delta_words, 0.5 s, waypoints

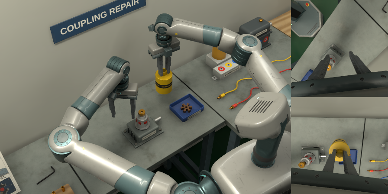R 48 1184 1279, 1 100 1, 89 -1 46, 25. L -126 1196 1040, 0 100 0, -99 0 12, 70. Base. Camera 1394, -2 72 69, 100 3 0

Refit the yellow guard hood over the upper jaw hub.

R left 60 up 60 near 110 tipnear 1 close 25 L left 100 up 15 near 85 ccw 10 B501500500
